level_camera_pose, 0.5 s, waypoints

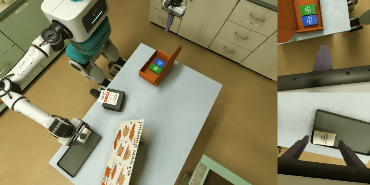R -335 893 84, 0 100 -1, -46 -1 -89, 98. L 172 772 726, -12 98 -16, -81 0 58, 0. Base. Camera 955, -1 93 35, 100 1 0
R416723271500600499454499411098 L543693431488598484419500558000 B500500500

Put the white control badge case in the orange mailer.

R416732271500600499453499412073
